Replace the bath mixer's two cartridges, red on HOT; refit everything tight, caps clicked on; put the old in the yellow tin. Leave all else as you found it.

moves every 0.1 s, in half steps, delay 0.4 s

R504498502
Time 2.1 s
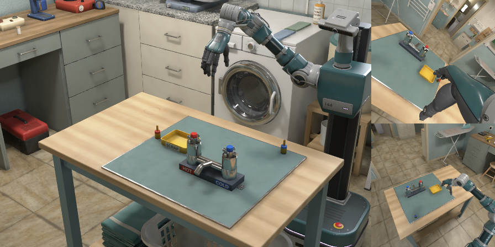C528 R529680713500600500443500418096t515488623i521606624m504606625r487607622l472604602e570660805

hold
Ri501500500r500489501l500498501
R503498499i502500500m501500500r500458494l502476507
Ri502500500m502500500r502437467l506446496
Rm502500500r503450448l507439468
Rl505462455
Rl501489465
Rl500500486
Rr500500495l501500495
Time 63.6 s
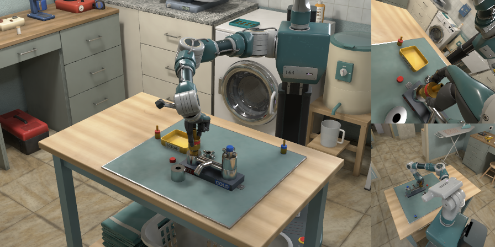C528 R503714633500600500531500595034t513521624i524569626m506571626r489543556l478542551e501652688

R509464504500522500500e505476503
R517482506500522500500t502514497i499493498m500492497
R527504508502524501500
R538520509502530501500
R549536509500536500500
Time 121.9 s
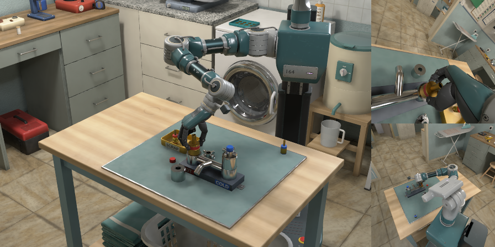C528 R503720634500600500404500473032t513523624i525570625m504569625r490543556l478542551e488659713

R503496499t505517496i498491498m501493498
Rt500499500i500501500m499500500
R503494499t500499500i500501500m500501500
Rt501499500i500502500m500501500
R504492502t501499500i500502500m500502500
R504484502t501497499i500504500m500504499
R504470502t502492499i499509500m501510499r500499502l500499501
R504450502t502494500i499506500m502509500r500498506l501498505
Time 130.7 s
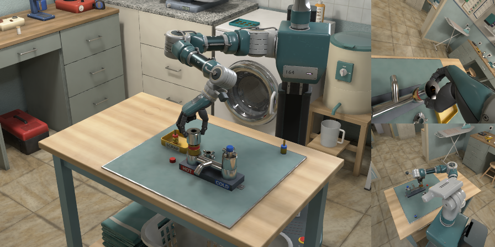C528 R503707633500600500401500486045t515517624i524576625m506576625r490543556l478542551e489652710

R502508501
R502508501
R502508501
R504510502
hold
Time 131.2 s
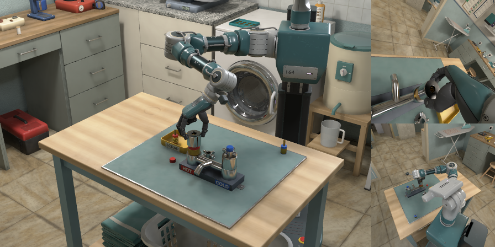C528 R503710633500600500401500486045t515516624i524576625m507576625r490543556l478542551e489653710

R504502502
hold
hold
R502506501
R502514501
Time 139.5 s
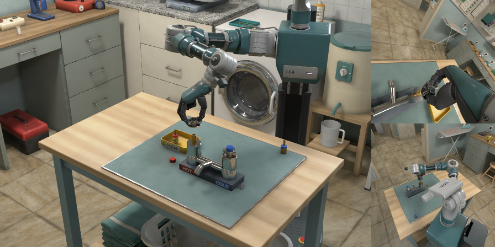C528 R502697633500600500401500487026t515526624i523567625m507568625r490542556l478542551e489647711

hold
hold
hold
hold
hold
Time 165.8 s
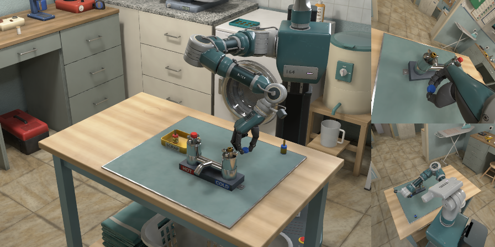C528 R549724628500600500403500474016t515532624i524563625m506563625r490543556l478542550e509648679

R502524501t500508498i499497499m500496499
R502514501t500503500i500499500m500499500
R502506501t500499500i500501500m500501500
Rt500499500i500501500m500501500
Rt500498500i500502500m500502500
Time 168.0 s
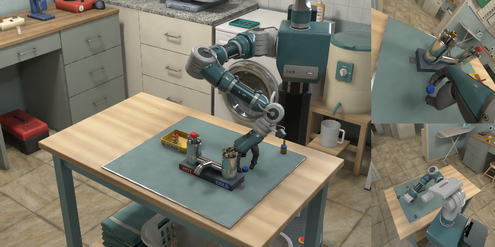C528 R549741628500600500404500471031t515524624i524570625m506570625r490540565l479539559e511658676

R496392494e490446522
R486400482e490456522
R470418464e491466520
R453434445e492474518
R444450434e494482513
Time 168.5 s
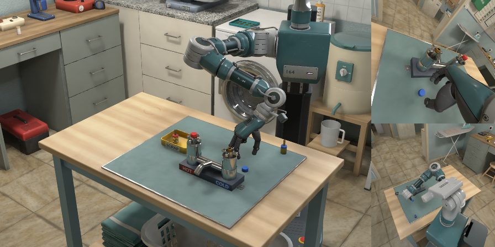C528 R549720628500600499404500471048t515516624i524578625m506578625r490540566l479539559e508645680

R443460434500500500500e500490504
R453478445
R467500462
R483526479
R494548493
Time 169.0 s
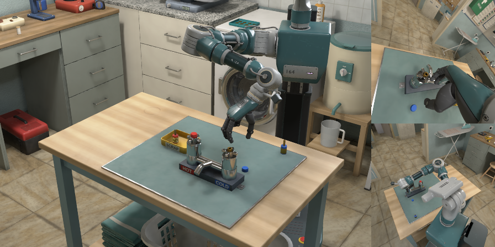C528 R539703617500600500404500471048t515516624i524579625m506578625r490540566l479539559e507639684

R500552500t500503500i500499500m500499500
R504544502t500508499i500497499m500497499r500501499l500500499
R504526502t500502500i500499500m500499500r500501500l500500501
Rt500505500i500498500m500497500r500500499l500500499
Rt500497500m500499500r500500501l500500501
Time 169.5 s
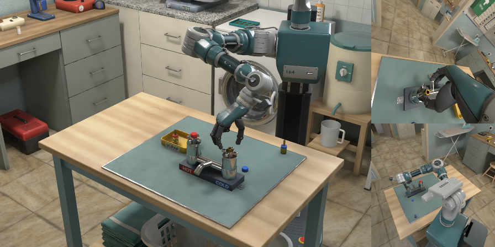C528 R532707609500600500404500471048t515516624i524579625m506578625r490540566l479539559e507643682

hold
Rt500503500i500496500m500496500
Rt500504500i500496500
Ri500496500m500496500
Rt500504500i500496500m500495500
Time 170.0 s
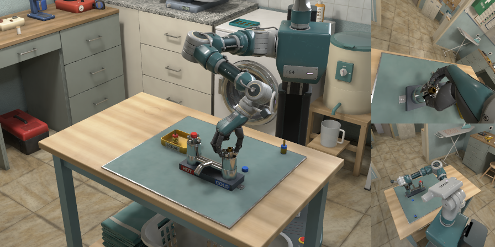C528 R532712609500600500404500471041t515520624i524576625m506575625r491540566l479539559e507645681

Ri500496500
Rt499500500i500496500m500495500
Ri500500501m500499500
Rt500505499i500499499m500499499r500500499l500500499
Rt501511498i500497499m500498499r500500497l501500497
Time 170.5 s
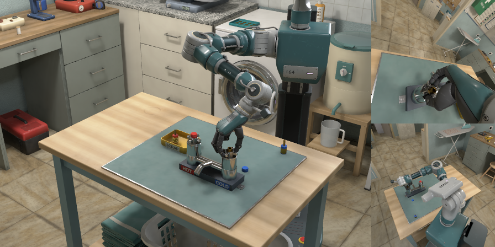C528 R532712609500600500404500471033t515523624i524571625m506570625r491540566l478539560e507645681

Rt501511498i499496499m500497499
Rm500496499r500500497l501501497
Ri499495499m500495498r499500497l501500497
Rt501509498i500495499l500500498
Rr500500497l500500498
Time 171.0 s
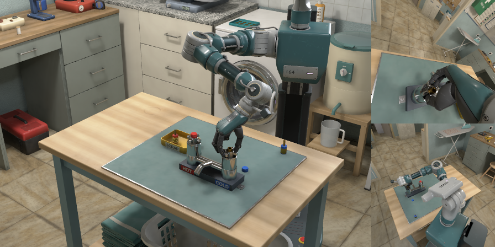C528 R532712609500600500404500471029t515525624i524569625m506568625r491540564l479539558e507645681

Rt501510498i500496499m499496499l500500498
R502496501t501512498i500495499m499495499r500501497l500501498
R502488501t502516496i500493498m499493498l500501498
R502474501t502517496r500501498e501486503
R501454503t502518495i499492498m500492497r500501498l500501499e501474507
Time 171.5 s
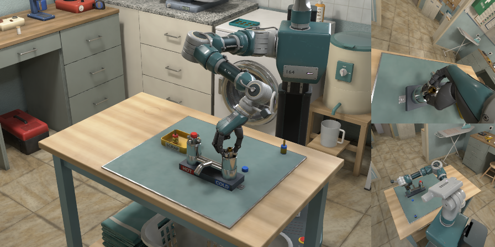C528 R532712609500600500404500471027t515525624i523568625m507567625r490540561l479540555e507645681

R504440502t502516496i499493499m500492498l500501499
R503438499500502500500t502518495r499501499
R503448493500504500500t501515496i500494499m499493498r499501499
R505478476500506500500t501513497
R508508455500506500500t501514496i500493498r500501499
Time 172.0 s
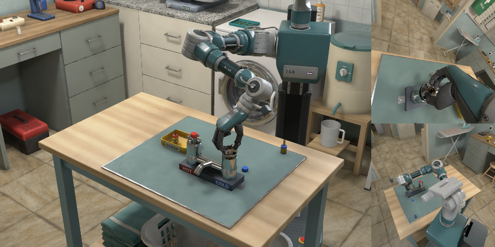C528 R532706609500600500404500471026t515526624i523567625m507567625r490541557l478541552e508641683

R511540434500506500500t502516496i500492498m499492497
R512556422500508500500t502517496m499491497r500501500e556534440
R512568422500508500500e564540439
R511574430499508502500
R508588455499508502500
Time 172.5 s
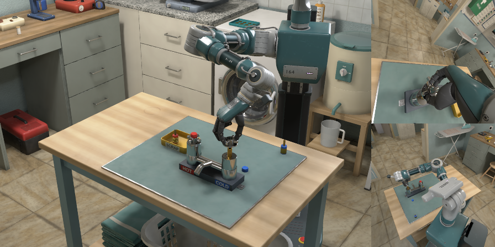C528 R532700603500600500403500475026t515526624i523567625m506567625r490543556l478542551e513641677

R505596476497510501500
R501598494497508501500
R503590499498506499500
R501568503500504500500e517536488
R504546502500504500500t501516496i499494498m499492497
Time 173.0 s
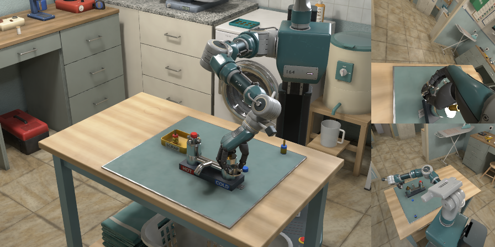C528 R534719586500600501402500482026t515526624i524567625m506567625r490543556l478542551e526653665

R502528501t502517495i499493498
R503522504t501513497i500495499m500493498
R501512503t500504499i500498500m500498499
R501506503t500499500i501500500m500501500
Rt500499500i500501500
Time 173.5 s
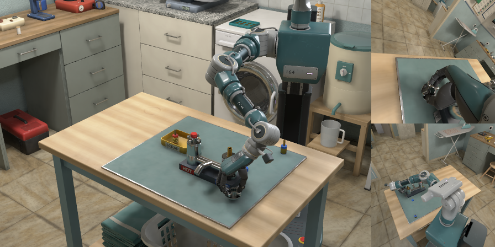C528 R534736586500600500401500486026t515526624i523567625m506567625r490543556l478542551e529661663

Rt500499500i500502500m500502500
Rt500498500i500503500m500503500
Rt500495500i500506500m500507500r500499501l500499501
R504498502t500493500i500507500m500510500r500500503l500500503
Rt500495500m500510500r500499504l500499503
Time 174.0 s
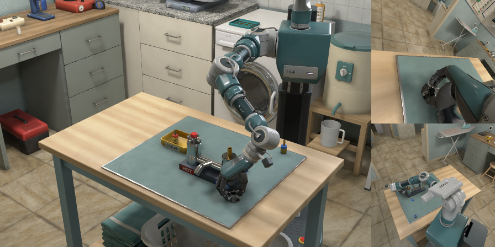C528 R534740586500600500401500487030t515523625i523569625m506568625r490543556l478542551e530663663

Rm500503500r500499503l501497504
R504496502m500499500r500497504l501498504
Rr500498504l500500503
Rr500498503l500501503
Rr500500502l501500502
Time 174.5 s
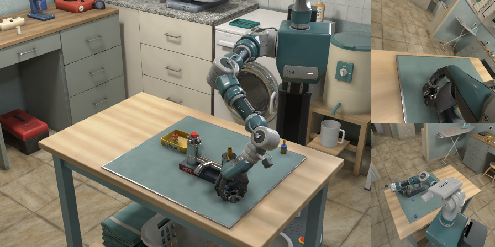C528 R534740586500600500401500487046t515517624i523576625m507579625r490542559l478541554e530663663

Rr500500502l501500501
Rl501500501
R502492501
R502480501r500501501
R501460503t500495500i500506500m500505500
R502442505t500492500i500508500m500508500
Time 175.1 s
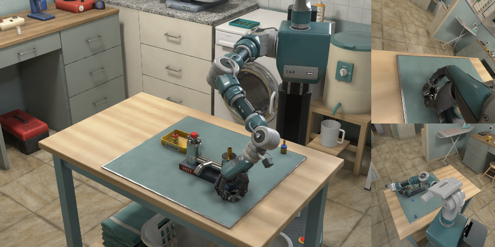C528 R534740586500600500401500487045t515517624i523577625m506577625r490540565l479539559e530663663

R501426516
R500420538e465448523
R496418560
R496418575
R496424580
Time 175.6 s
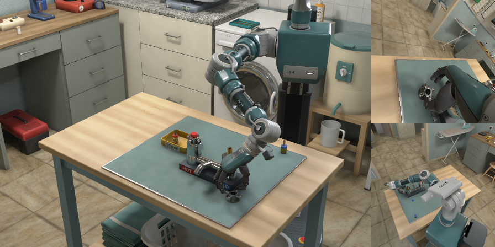C528 R534729587500600500401500487059t515510625i523584625m507584625r490540566l479540560e527658664

R498432576
R498454561e464470539
R499486544
R501520527502500501500
R501546512
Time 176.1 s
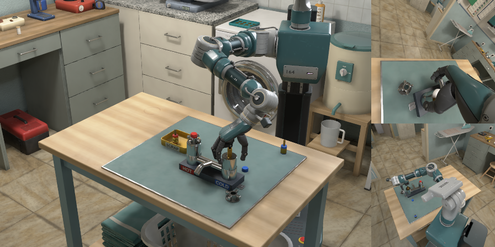C528 R533710603500600499401500487061t515509624i523585625m507585625r490540566l479540560e513645675

R503552504t500503500i500499500m500499500
R502544501t500508500i500497500m500497500r500500499l500500499
R502526501t500502500i500499500m500499500r500499500l500499500
Rt500506500i500497500m500497500r500500499l500500499
Rt500498500i500499500m500499500r500500501l500500501
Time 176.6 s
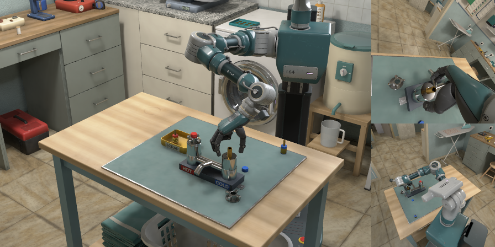C528 R533715610500600500401500487060t515509624i523584625m507585625r490540566l479540560e510646678

hold
Rt500499500i500495500m500495500
hold
R504500502t501500500i500495500m500495500
Rt500499500i500495500m500495500
Ri500495500m500495500
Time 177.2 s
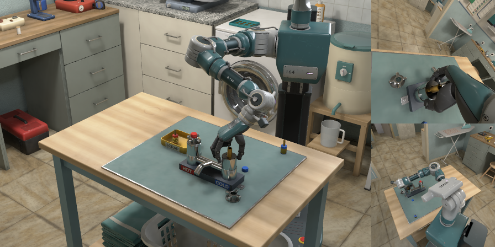C528 R533718609500600500401500486054t515513625i523581625m506582625r490540566l479539560e510648678

Ri500498500m499500500
Rt500505500m500499500r500500499l500500499
Rt500510499i500497499m500497499r500500497l500500497
Rt501511499i500495499m500495499l501500497
Rt501511499i499493499m500493499r500500497
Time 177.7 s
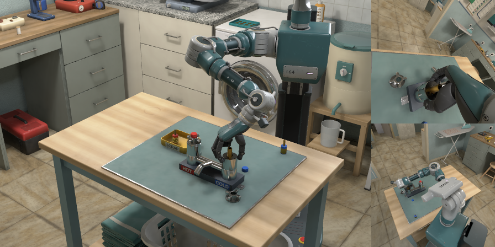C528 R533719609500600500401500487048t515512625i524575626m506575625r490540566l479539560e510648678

Ri499493499r500500497l501501497
Rr500500497
Rm500494498r500500497l500500498
Rr500500497l500500498
hold
R504496502t501512498r500501497l500501498
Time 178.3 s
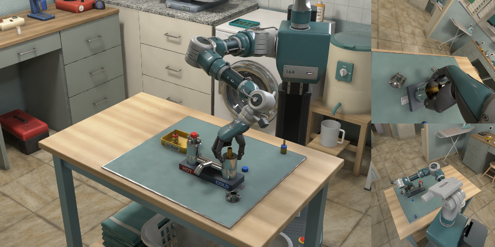C528 R533719609500600500401500486045t515515624i524574625m506575626r490540562l479540556e510648678

R504484502t501513498i499493499m500493498l500501498
R504468502
R504446502i499492499r499501499l500501499e498472508
R504428502l500501499e499462511
R504418502r500502499e502460510
R504420502e502466510
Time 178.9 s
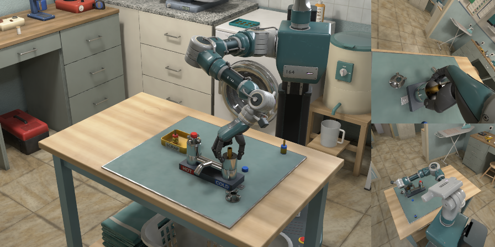C528 R533718609500600500401500486045t515515624i524574625m506575625r490541557l478541552e510648678

R504426502500508500500e507470503
R506436501500516500500e517466497
R517460501500520500500e530462488
R530490501500522500500e541466479
R555526499500526500500e553486463
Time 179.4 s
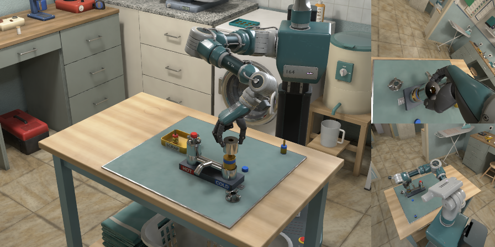C528 R533701610500600500401500486045t515514624i523573626m506574625r490542556l478542551e511639680

R575552500501532503500e563512445
R589570499502536501500e575524438
R591576498500540500500e581528440
R578584499500540500500e573542448
R559592501500540500500e556562455
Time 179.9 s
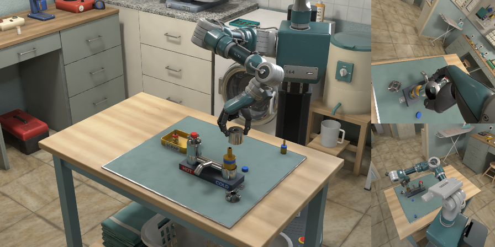C528 R540696609500600500400500506045t515514624i523573626m506574625r490543556l478542551e522633673

R530600501500536500500e538574465
R513600501500534500500e527574475
R503580504500524500500e519558482
R501556503500516500500
R502534501
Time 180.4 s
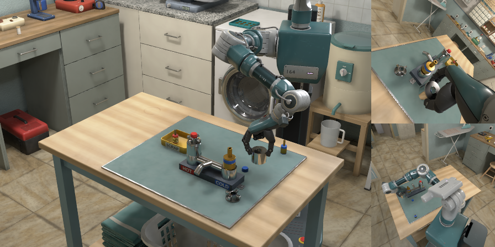C528 R558717608500600500408500539045t515514624i523573626m506574625r490543556l478542551e537644661

R504526502t500511499i500495499m500495499
R502514501t500504500i500498500m500498500
R501506503t500499500i500501500m500501500
Rt500499500i500501500m500501500
Rt500498500i500502500m500502500
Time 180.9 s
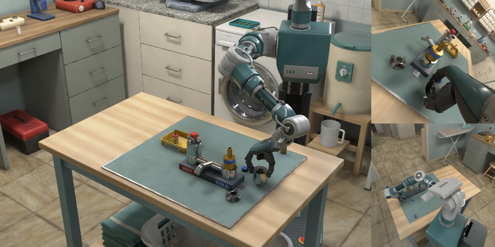C528 R559734608500600500415500553045t515514624i523573626m506574625r490543556l478542551e540654658

Rt500498500i500503500m500503500
Rt500495500i500507500m500507500r500499501l500499501
Rt500497500i500507500r500497503l500500503
R502494501t500499500r500498506l500499504
R502484501t500501500r500499504l501497504
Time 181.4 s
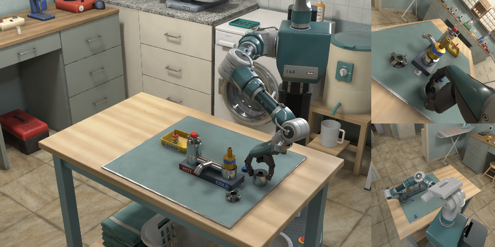C528 R559735609500600500415500553048t515512624i524575626m506576625r490543556l478542551e540655658

R504466502500502500500t500503500i500499500m500499500r500500507l501498506
R504444502500504500500t501513499i499494499m500494499r500500504l501499504
R497424501500506500500t500503500i500498500m500498500r500500504l500500503
R486412502500508500500e488454512
R470412504500510500500e481450518
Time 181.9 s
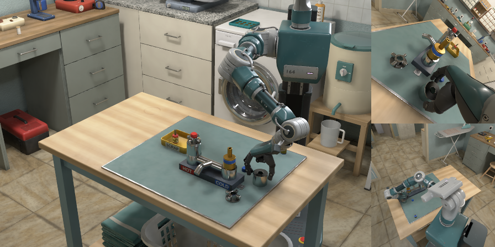C528 R559733608500600500415500553058t515509624i524583626m507583625r490540561l478540556e540653659

R445418505500512500500e474446523
R427424506500514500500e472444527
R419428504500514500500
R425436505500512500500
R434454505500510500500
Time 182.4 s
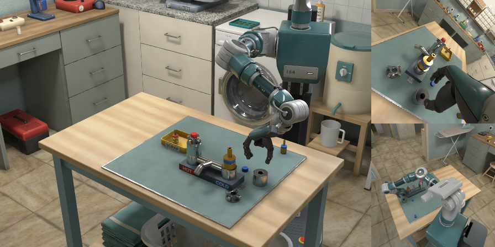C528 R555714609500600500419500558052t515513624i524580626m507580625r490540566l478539560e535641662

R450476503499510502500
R471512502499510502500
R488540501501508503500
R497562501e503532488
R502568501500502500500e506530487
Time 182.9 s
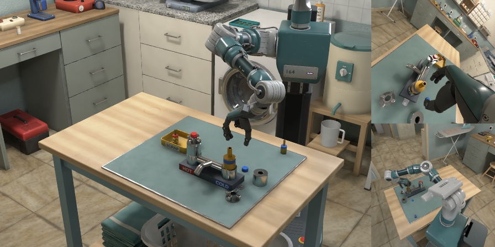C528 R536699610501600500426501567052t515513624i524580626m507580625r490540566l478539560e527634669

R503568504e504534486
R503558504i500499500
R504544502t500507499i500496499m500496499r500500499l500500499
R504526502t500501500i500499500m500499500r499500500l501500500
R504512502t500506500i500497500m500497500
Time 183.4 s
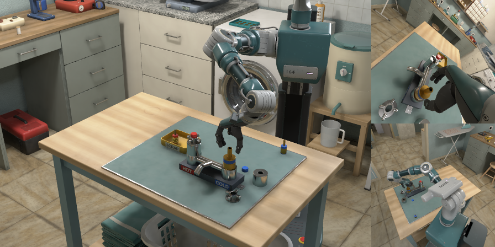C528 R533710609500600500429500570052t515513624i524580626m507580625r490540566l478539560e527639667

Rt500499500i500500501m500500501
hold
Rt500503500i500496500m500496500
Ri500493499m500494499
Ri500493499
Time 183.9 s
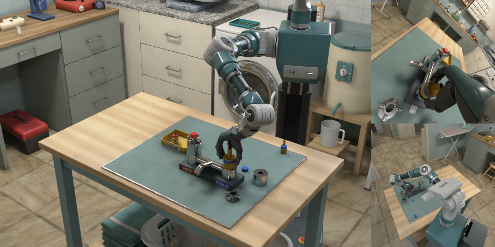C528 R533720610500600500429500570045t515517624i524578625m507578625r490540566l479539559e527645666

Rt500504500i500494500m500495500
Rt500504500i499500500m499500500
Rt501511498i499494499m500495499r500500499l500500499
Rt502527492i498486496m499487495r500500497l500500498
Rt504541483i498477493m499479492l500500497
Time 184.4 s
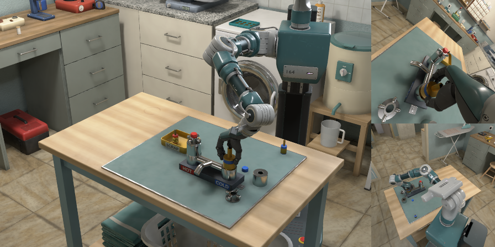C528 R533720610500600500429500570037t515520624i524572626m507573625r490540566l479539559e527645666

Rm499479492r500500497
Rt504541482i497476492m500477491r500500497l501501497
hold
Rr500500497l501501498
Rr500501497l500500498
hold
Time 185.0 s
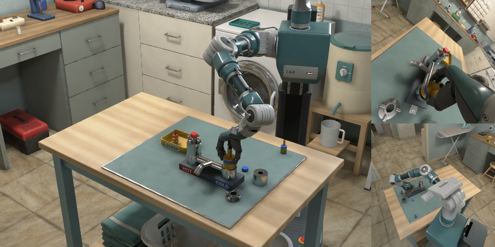C528 R533720610500600500429500570033t516524624i524571625m506572625r490540562l479539556e527645666

R504498502500494500500r500501497l500500498
R504498502500486500500
R504498502499476502500
R502498501499466502500r500501499l500501499
R502498501500450500500
R500498500500434500500e477476520
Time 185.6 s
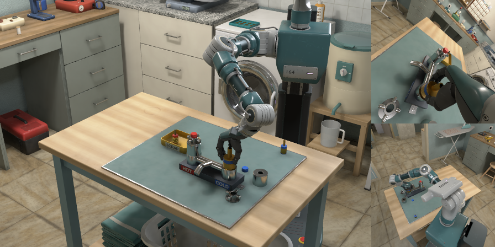C528 R533720610500600500428500569033t516524624i524571625m507572625r490541558l478540553e527644666

R501498498497412501500t496541482m500480492r500502499
R501498498497392501500e446478545
R501498498498380499500t494541481m500481492
R502498501500378500500t498540483i498478493l500501500e421500569
R502498501499380502500t500533488i499482495m499483494l500501499
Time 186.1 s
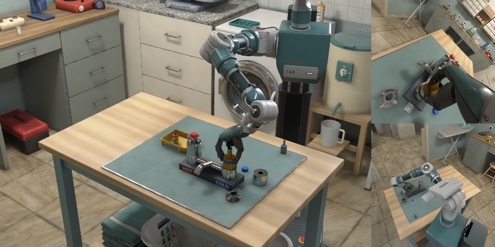C528 R533720610500600500409500542032t522524624i522572625m506570625r490542556l478541551e524641669

R501498503497380501500t501525493i499487497m499487496e416528586
R501498503498380499500t501518495i499491498m500490497
R499498502498382499500t501513497i499495499m500493498
R499498502498394499500t501512498m500494498
R499498502498410499500t501518496i499493498m500492497l501500501e470510550
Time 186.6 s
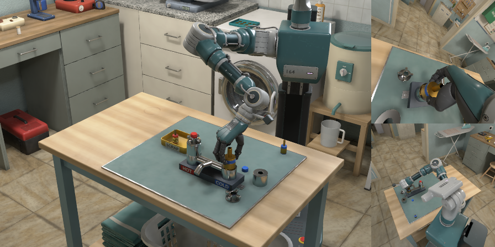C528 R533720610500600501420500439033t512523624i524569625m506572625r490543556l478542551e504639687

R499498502500422500500t502527493i498488497m499488496
R499498502500428500500t503533489i498485496m499484494
R499498502499432497500t504535488i498483496m499483494
R498498499499434497500t503534488i498483495e487548509
R498496499499432497500t503533489i498484496e488572501
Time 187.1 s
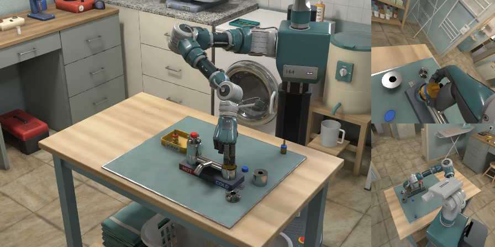C528 R533720610499600500498500400034t513522624i524570625m507572625r490543556l478542551e494643702

R498496499501424498500t503531490i497485496m500485495e494584493
R499496502499416497500t502528491i497487496m500487495
R499496502499408497500t501523493i498488497m500489496
R500496500499396497500t500521494i499489497
R500496500501386498500
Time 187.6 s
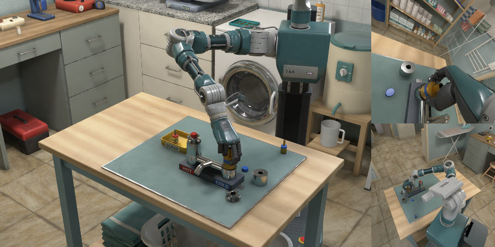C528 R533720610499600500555501416033t514522624i525570625m506571625r490543556l478542551e491655704

R502496501501380498500t500522494i498487497e571516399
R502498501501378498500t500524493i497485496m499486495
R502498501500378500500t501527492i497484496m499485495
R502498501500380500500t501528491i497483495m499484494e604498405
R504498502500380500500t501529490m500483494
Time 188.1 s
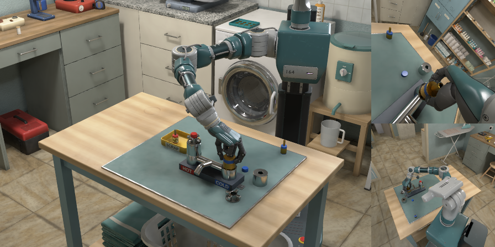C528 R533720610499600500597501477034t515523624i525571626m507572625r490543556l478542551e497663692

R504498502502392501500i498482495e591484432
R504498502502420501500e564480457
R504496502502448501500t501530490
R504498502502470501500e525488485
R504498502502484501500t501528491i498484496m499484495
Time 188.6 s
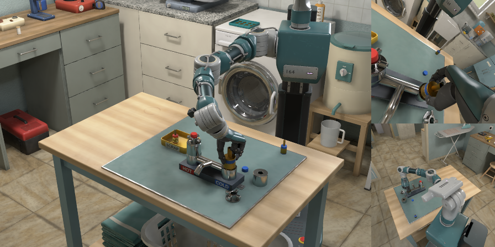C528 R532720610500600499562501579033t515523624i524571625m506572625r490543556l478542551e522663667

Rt501526492i498485496m499485495
Rt502525492
Rt502524493i498486496m500486495
Rt502523493
Rt501520495i498488497m500488496
